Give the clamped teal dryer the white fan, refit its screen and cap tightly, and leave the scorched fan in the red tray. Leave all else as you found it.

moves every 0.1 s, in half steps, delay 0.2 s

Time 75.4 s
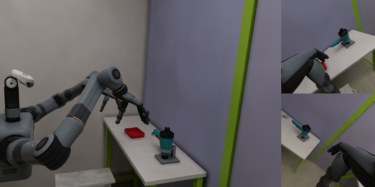C512 R495588509499600499594501534096t517487622i529606624m506607625r482607621e434594438 L460612625500600500406500467096t517513622i529394623m506393625r482393621e368611655

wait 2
Lr501511502
Lr504542495
Lr505563468
Lr503550450
Lr501522458
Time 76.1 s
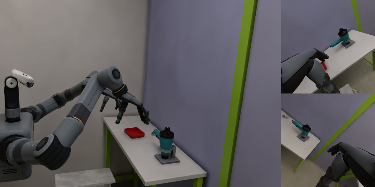C512 R495588509499600499594501534096t517487622i529606624m506607625r482607621e434594438 L460612625500600500406500467096t517513622i529394623m506393625r485424620e368611655

hold
Lr500501493
Lr500500495
R500496500 L500496500r500499496
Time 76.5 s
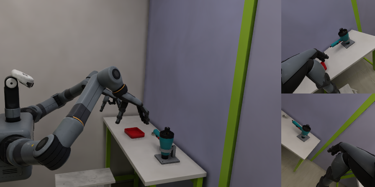C512 R495588509499600499594501534096t517487622i529606624m506607625r482607621e434594438 L460612625500600500406500467096t517513622i529394623m506393625r487460571e368611655

R500486500e500488500 L500486500e500488500
R500474500e499474498 L500474500e498474501
R498464501e499462498 L500462500e498462501
R497454499e501456502 L497454499e500456500
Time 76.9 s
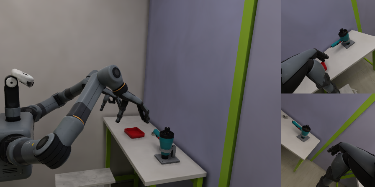C512 R495586509499600499594501534096t517487622i529606624m506607625r482607621e434593438 L460610625500600500406500467096t517513622i529394623m506393625r487460567e369610655

R500446500e502454506 L500448500e504454499
R500452500e503458503 L500452500e504458499
R500456500e501458502 L500456500e502458499
R500460500e500460500 L500460500e498460501
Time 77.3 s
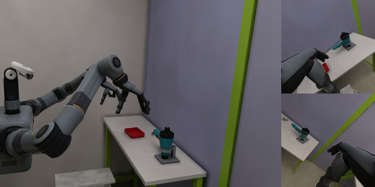C512 R495577509499600499594501534096t517487622i529606624m506607625r482607621e434584439 L460601625500600500406500467096t517513622i529394623m506393625r487460567e369600655

R500462500e500462500 L498462501e498462501
R500464500e499462498 L500464500e498462501
R500462500e499460498 L500462500e500460500
R500456500e500458500 L500458500e500458500
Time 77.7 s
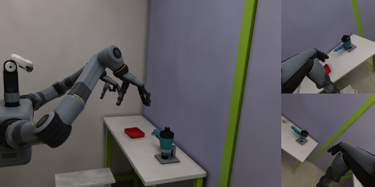C512 R495567509499600499594501534096t517487622i529606624m506607625r482607621e435575439 L460591625500600500406500467096t517513622i529394623m506393625r487460567e369592655

R500458500e500458500 L500458500e500458500
R498460501e500460500 L498458501e500460500
R498462501e499460498 L500460500e500460500
R500458500e500458500 L500458500e500458500
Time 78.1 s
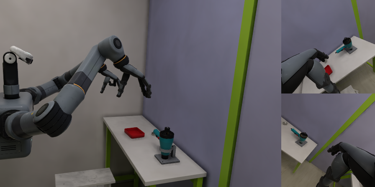C512 R495558509499600499594501534096t517487622i529606624m506607625r482607621e435566439 L460582625500600500406500467096t517513622i529394623m506393625r487460567e369583655

R499460498e499458498 L500462500e498460501
R499468498e495460493 L500470500e494462502
R500482500e495474493 L499482498e494476502
hold
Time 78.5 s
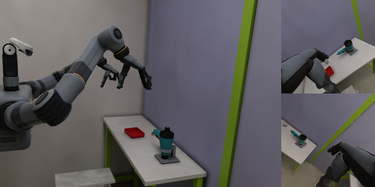C512 R495550509499600499594501534096t517487622i529606623m506607625r482607621e434557439 L460573625500600500406500467096t517513622i529394623m506393625r487460567e369574655

hold
hold
hold
hold
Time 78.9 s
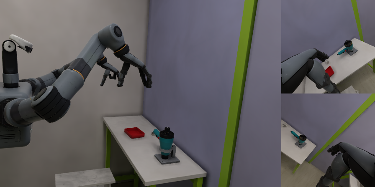C512 R495548509499600499594501534096t517487622i529606623m506607625r482607621e434554438 L460572625500600500406500467096t517513622i529394623m506393625r487460567e368571655

B501500498
B507500488
B517500472
R506502498 B527499454
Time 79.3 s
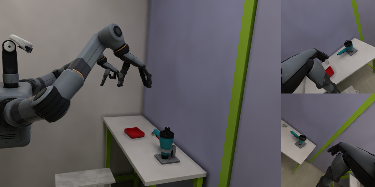C512 R495548509499600499594501533096t517487622i529606623m506607625r482607621e434554438 L460572624500600500406500467096t517513622i529394623m506393625r487460567e369571655

R511506496 L512504498 B534498441
R510506494 L513504495 B539498434
L504500494 B542497432
B542497431
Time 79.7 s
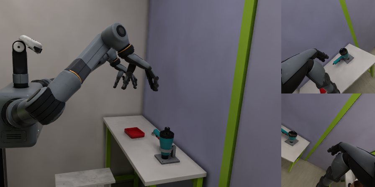C512 R503548491499600499598501520096t517487622i529606623m506607625r482607621e432554431 L485572610500600499402500481096t517513622i529394623m506393625r487460567e394571655

B540497434
B535498444
B529499456
B520499469
